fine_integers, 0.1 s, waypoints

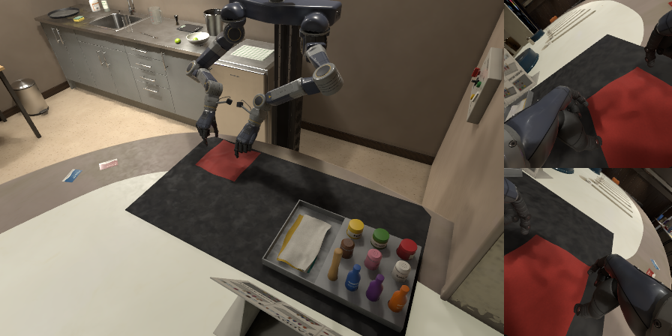R 483 -112 87, 1 12 -99, 100 -1 1, 44, tips 15 6 125, 15 87 125, 6 44 75, -10 40 66, -22 39 59. L 488 69 87, 1 -12 -99, -100 5 -2, 45, tips 15 -6 124, 15 -87 125, 6 -44 74, -10 -40 66, -22 -39 59. Base. Camera 1405 709 989, -62 -40 -67, -51 86 -4
48313,-11234,8658,-21773,-21488,-1509,4410,1500,625,12461,1525,8714,12547,648,4355,7459,-966,4017,6571,-2173,3907,5928,48829,6896,8747,21120,-22155,1500,4472,1466,-562,12435,1526,-8715,12534,637,-4354,7414,-1016,-4019,6607,-2161,-3878,5936,0,0,0

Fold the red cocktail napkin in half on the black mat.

48368,-11227,7610,-21632,-21693,-1672,4395,1496,635,12463,1528,8733,12547,608,4353,7412,-967,4022,6580,-2158,3899,5925,48823,6868,7628,21311,-22150,1530,4465,1476,-572,12437,1529,-8734,12534,629,-4358,7350,-1018,-4029,6630,-2097,-3937,5869,-61,-58,-4
